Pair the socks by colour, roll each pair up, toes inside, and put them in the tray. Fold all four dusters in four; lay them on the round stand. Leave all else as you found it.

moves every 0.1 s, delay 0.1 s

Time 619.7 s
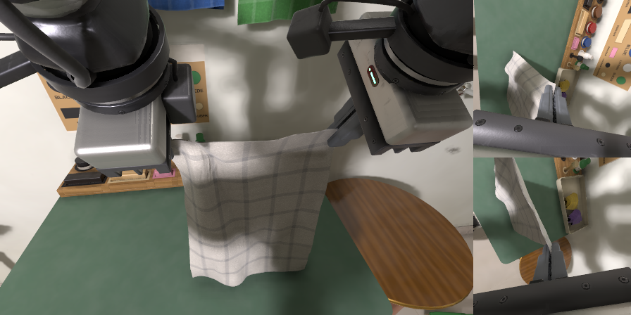C537 R529540315494585553490447584002e603512293 L477540309493585553490447584002e415473259 E490537

R498518516 L498518516e503505510
R497518518 L498518517
R498518518 L498517518
R498518518 L498517519
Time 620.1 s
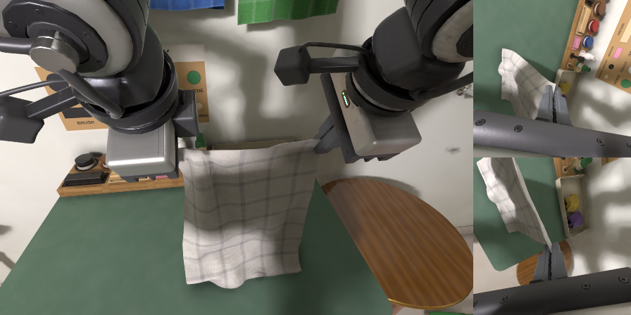C537 R529547322493585553490447584002e603515294 L476547315494585553489447584002e416475262 E490537

R497517519 L497517520501500500500
R497517520501500500500 L497517520
R497516520 L497516520
R497516520 L498516519
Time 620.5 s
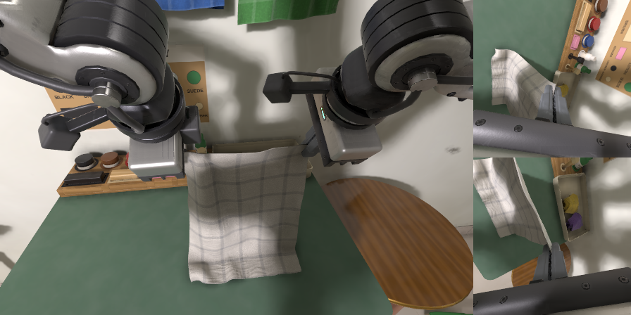C537 R527556331493584553490446584002e602521296 L475555325494584553489446584002e417480270 E490537

R497516519 L498517519
R498517519 L498517520
R498516519 L497516520501500500500e506509511
R497517519501500500500 L497516519
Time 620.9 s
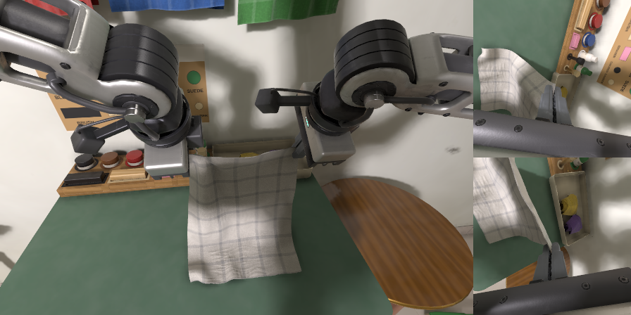C537 R526563340493584553490446584002e601525298 L474563334494584554489446583002e419484276 E490537

R497517519e497506504 L498517519
R497517519e496504504 L498518519501500500500
R498518519501500501500 L498518519
R498518519 L498517518
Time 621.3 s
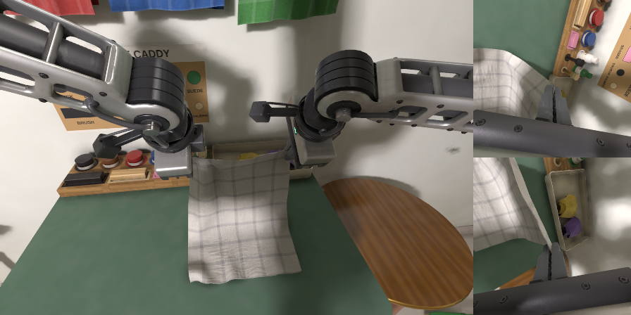C537 R525570347493584554490445583002e599527299 L473570341494584555489445583002e421488280 E490537

R497517518501500500500 L497517519501500500500
R497517518 L497518519
R497518519501500500500 L498518519
R498518519 L498517518501500500500e501518511
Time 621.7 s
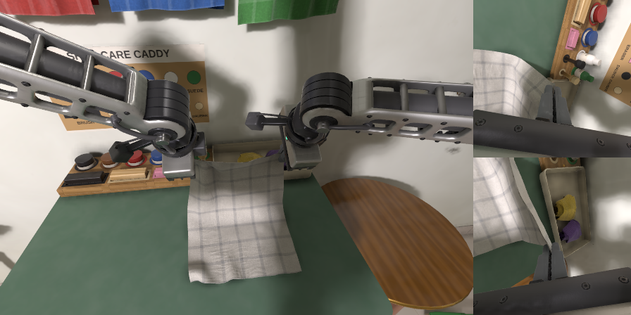C537 R524577355493583555490444583002e597530302 L472577349494583555489444582002e423495285 E490537

R498518518 L497518518e498523512
R497517518501500500500 L497518518501500500500e500522511
R497517517 L498517518
R498516516 L499516516
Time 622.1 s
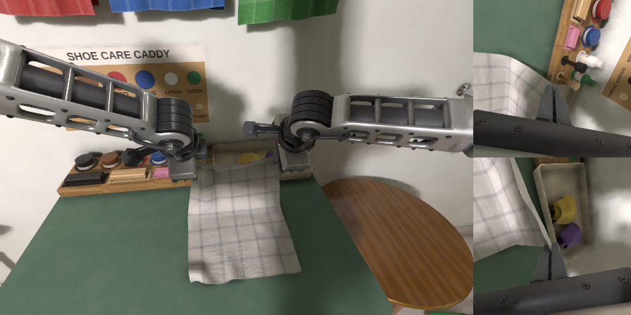C537 R523586364493582556490443582002e593535304 L471586358493582556489443582002e424506290 E490537

R499513513 L499512513501500500500
R499509509501500501500 L498509509e499513504
R499505504 L499505504
hold
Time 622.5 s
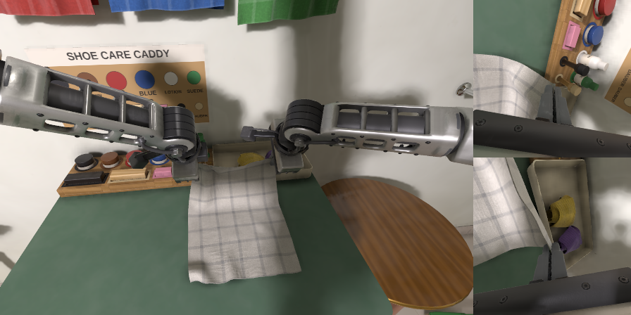C537 R523590368493582557490443581002e591537305 L470590362493582557489443581002e425510292 E490537

hold
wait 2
R501496497 L500496497
R501492493 L500493493
R501489488500500499500 L501490487500501501500
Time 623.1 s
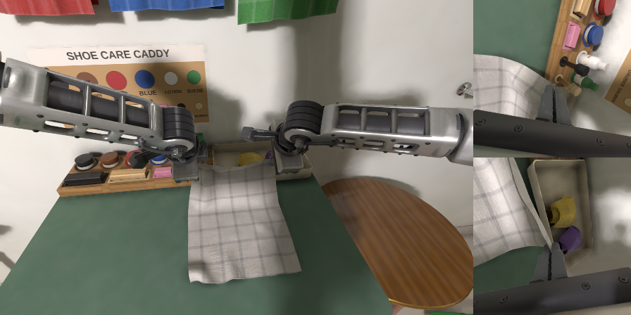C537 R523589368492582557491442581002e592536305 L471589362493582557489443581002e424509292 E490537

R502488484 L501489483
R503491480 L502491479
R503496477 L502496476
R503501475 L502501475
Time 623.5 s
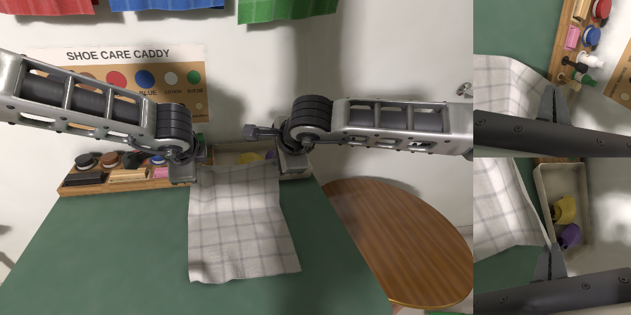C537 R523585361493582557490442581002e594535303 L471585355493582557491442581002e422505290 E490537

R503504475 L503504475
R504505476e508499494 L503505476
R504506476 L503506476499500500500
R503507476 L503508476
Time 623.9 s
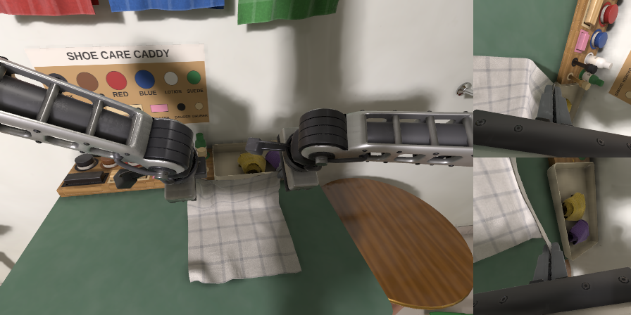C537 R525587351493582557490442581002e598535301 L472587344493582557491442581002e420503288 E490537

R503510476499500500500 L503509477e502498500
R503512478 L503512478499500500500
R503514479499500500500 L503514479
R502515480 L502516480499500500500
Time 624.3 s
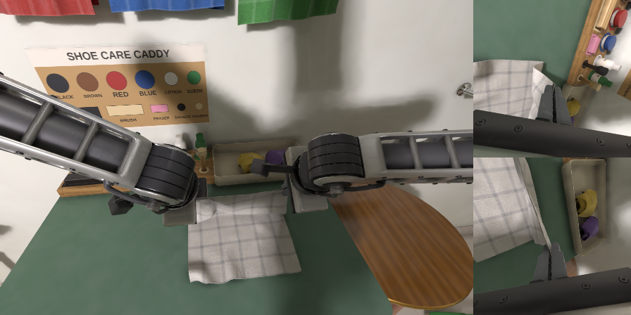C537 R526591340493582557490443581002e601537298 L473591334493582557491443582002e420503288 E490537

R502517481498500499500 L502517481
R502518482 L503518482499500500500
R502519484 L502519483498500500500
R502521485499500500500 L502520485
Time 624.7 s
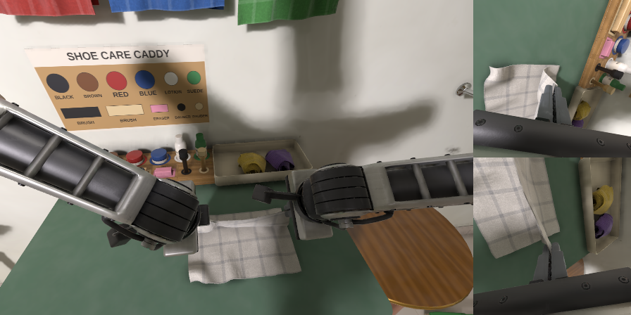C537 R527599331494583555490444582002e602542297 L474599325493583556491444582002e422509291 E490537

R502522486 L502522486e507514507
R502522487499500500500 L502523487499500500500e508515507
R502522488 L501522488e506516506
R501521488499500500500 L501521488e505517505
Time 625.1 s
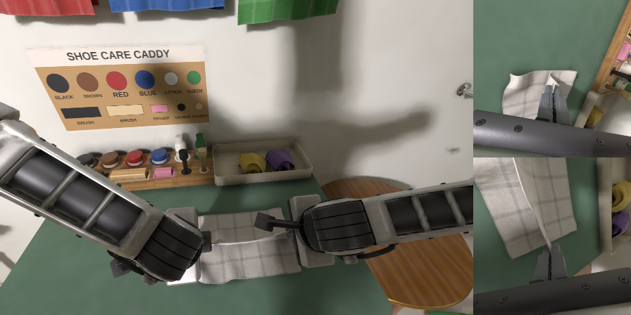C537 R528608325494584554490445583002e602547296 L475609319493584554491445583002e425516294 E490537

R501520489e498508500 L501520489e505516505
R501516491 L501516491
R501511494 L501511494
R501506497
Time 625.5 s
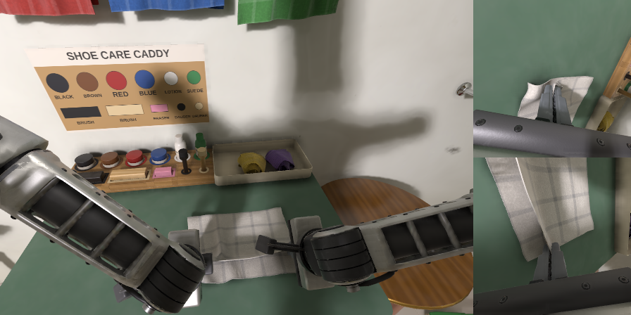C537 R528615321494584554490446583002e601549296 L475615315493584554491445583002e427521296 E490537

L500502499
hold
L500500500
hold
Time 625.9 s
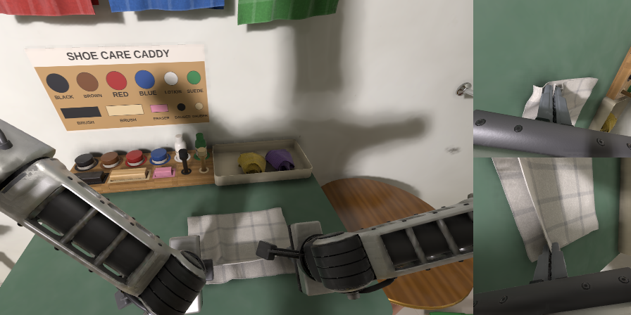C537 R529617320494584554490446583002e601550295 L476617314493584554491445583002e428522296 E490537

R500500500500500500516 L500500500500500500516
L500500500
hold
hold
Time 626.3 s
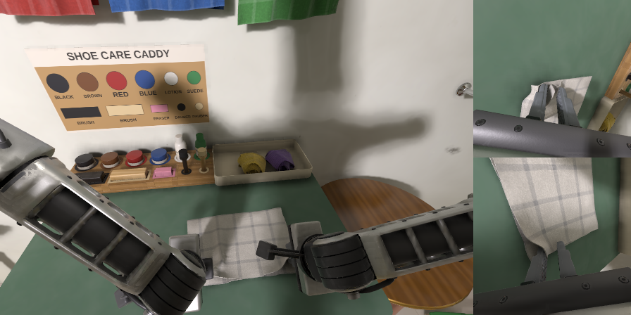C537 R529617321494584554490446583018e601550295 L475617315493583555491445583018e428522296 E490537

hold
hold
R500499493 L502501490498500499500
R501497486 L503500482
R502495483499500500500 L503498480497500499500
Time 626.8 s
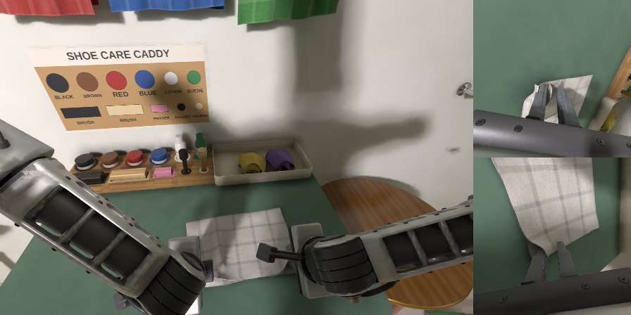C537 R528617318494584554490446583018e601550295 L476616312494584554490446583018e427522296 E490537

R502492484497500500500 L503494482497500499500
R502488486496500499500 L502488487496500499500
R501486490497500499500 L501486490496500500500e499485497
R501491495 L501490495
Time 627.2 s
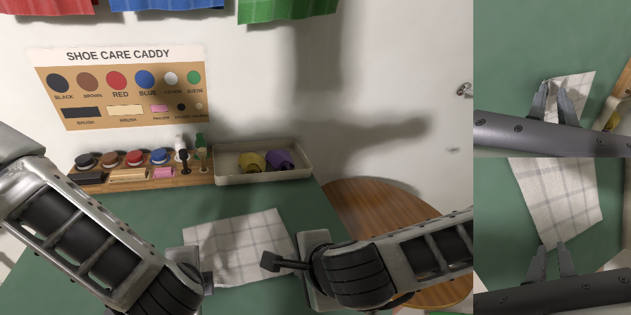C537 R529612311494586550490450586018e602549295 L477612305494587549489451586018e427519295 E490537

R501497499499500500500
L500500500
hold
R500500500500500500526 L500500500500501500526
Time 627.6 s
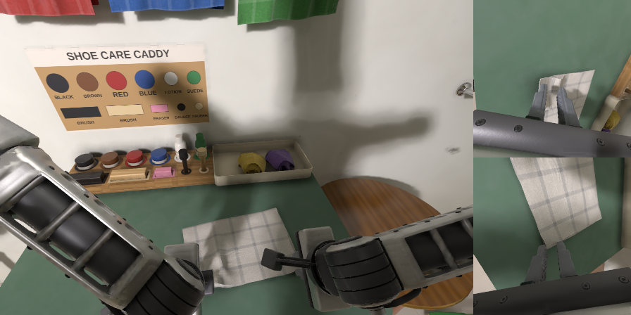C537 R530611311494587549490450586018e603549294 L477611304494587549490451587018e427518295 E490537

R500497502499502501500 L501497501499503500500
R500494504498505502500 L502494501498505501500
R501491507497509502500 L504491502498508502500
R501489510497512502500 L505489502497511503500
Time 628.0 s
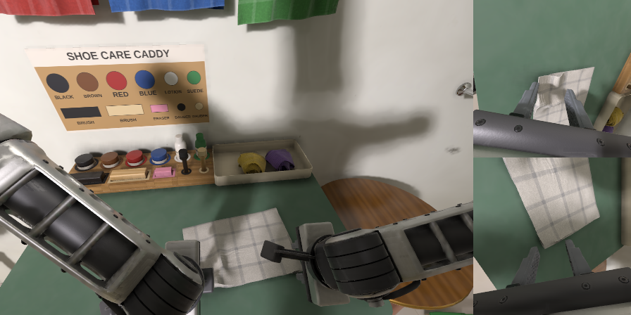C537 R530609312495588548495452588044e603548294 L478610305496588547495453588044e426516294 E490537

R501487511496513503500 L507487503496513504500
R501487511496513504500 L508487503496513503500
R501488512496513504500 L509489503496513503500
R500489513496514503500 L509490503496514504500
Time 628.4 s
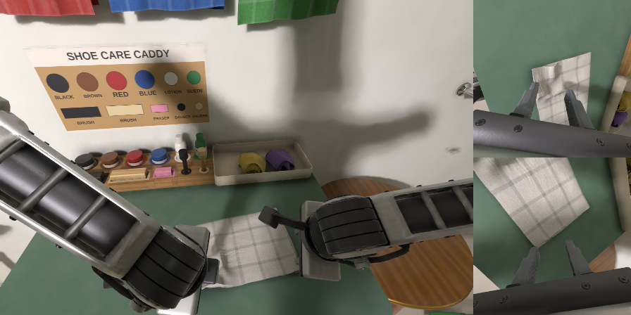C537 R530604317500590543515457589044e602545296 L481604306500590543514458589044e426509292 E490537

R500492513495514503500 L510492503496514504500e506486496
R500494512495513504500 L511493503496514503500e507487496
R499496512496513504500 L511496503495514503500e506492498
R499498513496514503500 L512498503495513503500
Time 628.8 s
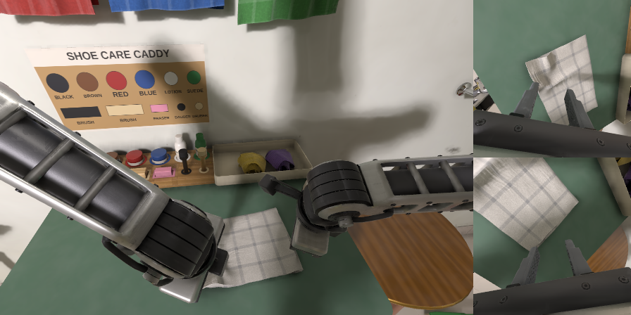C537 R530600323503593536535465587044e601544297 L485601307504593537535464586044e428503291 E490537

R498500514496514503500 L512500503496513504500
R498501514496513504500 L513500503496514504500
R498501515495513504500e494498505 L515501502495514503500
R498501516495514503500 L516501502495514503500
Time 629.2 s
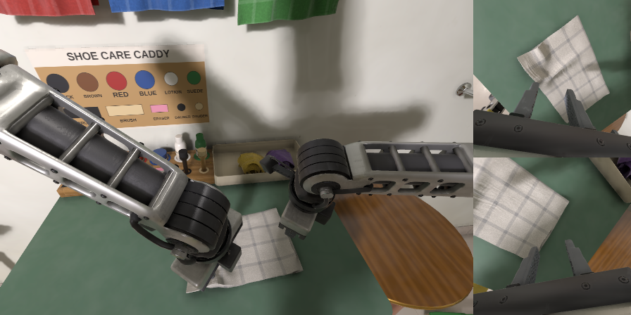C537 R529600329505596529554473580044e598544299 L491601308505595529554473579044e432502291 E490537

R497501517496514503500 L516501503496514504500
R497501517496513504500 L517502503496514504500
R497502517496513504500 L518502503495513503500
R497503516496514503500 L519502504495513503500
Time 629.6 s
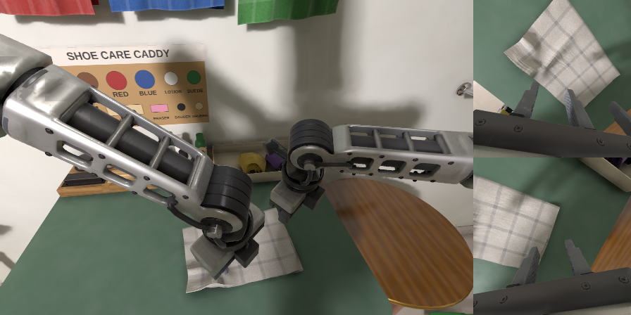C537 R528601336505598521571482568044e595544302 L498601309505598522571481568044e437505292 E490537

R497503515495514503500 L520502504496514503500
R497502514495513504500 L520502504496514503500
R497503512496513504500 L520502505496514503500
R496504511496513503500 L520503505496514504500
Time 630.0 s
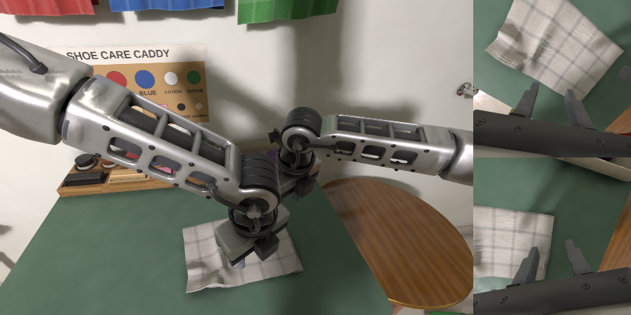C537 R527602342503599513584490553044e591545304 L507602311504599514584489553044e442510295 E490537

R496504509496514503500 L520504506496514504500
R497506507496514503500 L521506506495514504500
R498510506496513503500 L522510506495513503500
R497515506496513504500 L523514506496513503500
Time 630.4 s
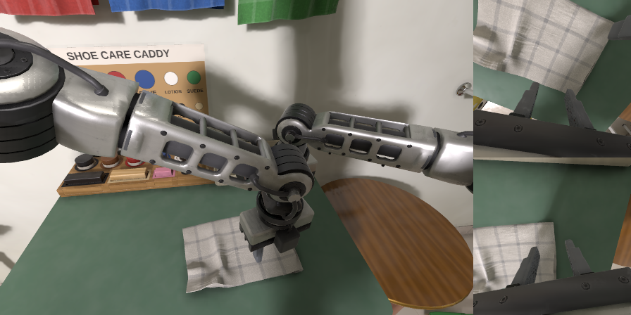C537 R526604346501600507594497535044e588547306 L516604314500600506594498535044e451517296 E490537

R497517504496513504500 L523517507496513503500e524535500
R498518503496512503500 L522518506496513503500e521539498
R498515503497510502500e497505500 L517516505497510502500e519532496
R498511501498507502500 L513512504499507502500e514529495
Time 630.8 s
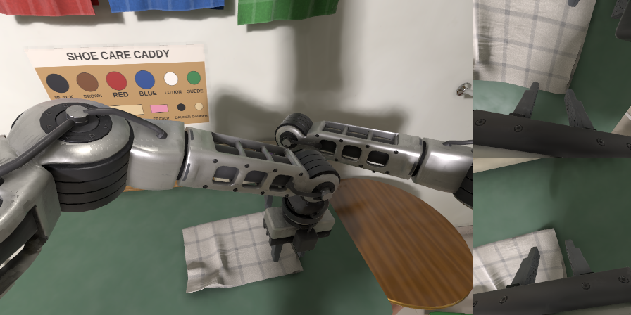C537 R524613348496600500599504515044e585551306 L526612316496600499599504515044e464534295 E490537

R499505500 L506506503e505519497
L502502501500501500500e500508499
R500500500500500500500
hold
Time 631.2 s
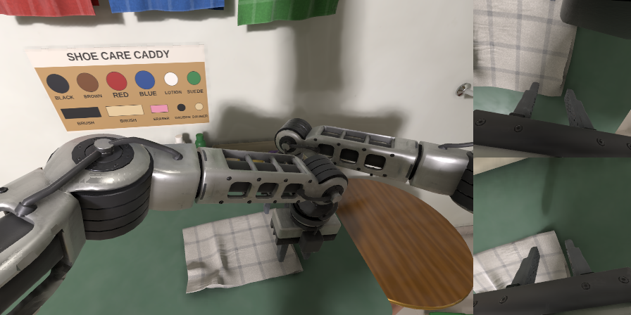C537 R524614348495600500599505512044e585552306 L528614317495600499599505512044e465540294 E490537

hold
hold
R499501501500499500500 L500501501500499500500
R498503501 L500503501500498500500
R496505500500498500500 L501505501500497500500e501511499
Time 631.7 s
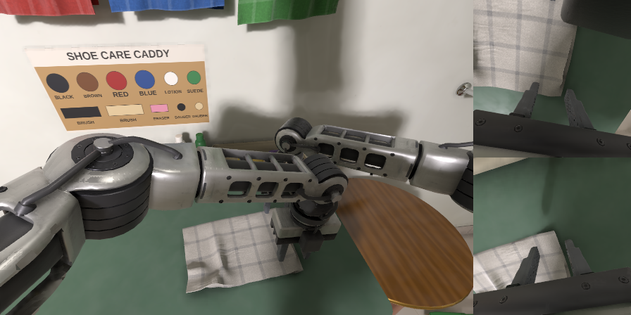C537 R524614348495600500599505513044e585552306 L528614317495600499599505512044e465539294 E490537

R496507500500497500500 L501506501500497500500e499515498
R497508501500496500500 L501507501500497500500e501513498
R498508500500496500500 L500508501500497500500e500512498
R499508500 L500509500500498500500e501513498
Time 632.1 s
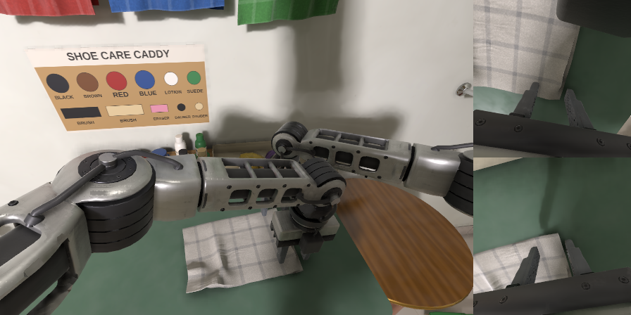C537 R522617348495600499598505518044e583553307 L528617318495600499598505517044e466546293 E490537

R500508500 L500508500e501510498
R500507500 L501507500e501507498
R500505500 L501505500e500507498
R500503500 L500503500
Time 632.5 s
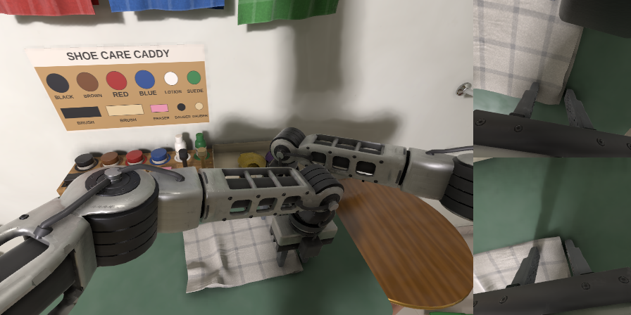C537 R522620348495600499598505519044e583554307 L528620318495600499598505519044e466549293 E490537

hold
hold
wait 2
R499503500500500500497 L500503500500500500497
L499503500
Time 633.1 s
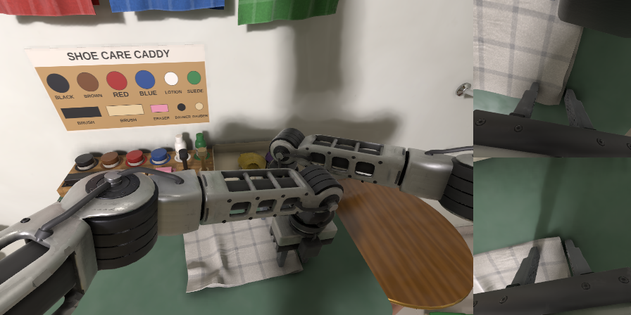C537 R522620349495600499598505519044e583554307 L529620318495600499598505519044e466550293 E490537

R498503500
R497503500499500501497 L498503500500500501497
hold
R497503499500499501497 L498503500500500500497
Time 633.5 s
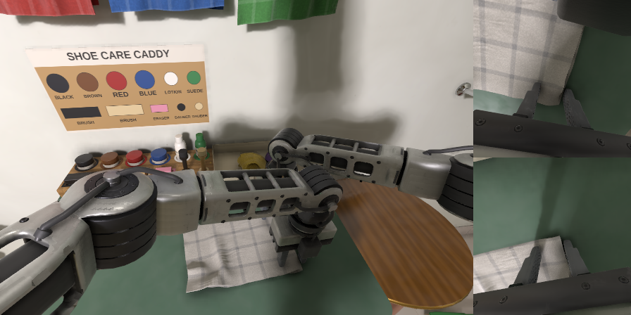C537 R522620349496600499598504518039e582554307 L528620318495600499598505519039e465550293 E490537

R496503499 L497503500
R496503499500500501497 L497503500500500500497
hold
R496503499499500501497 L498503500500500500497
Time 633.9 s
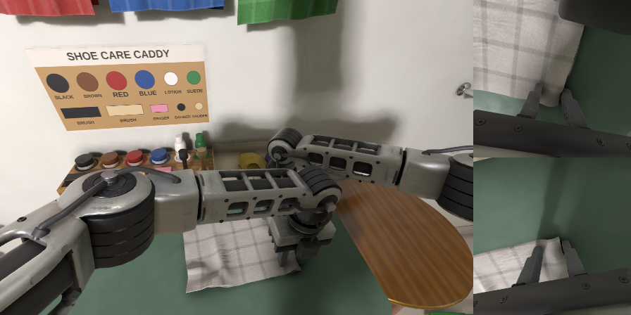C537 R522620349496600500598504519034e582554307 L528620318495600499598505518033e464549293 E490537

L497503500
R496503499500500501497 L498503500500499500497
L497503500
R497503499500500501497 L498503500500500500497
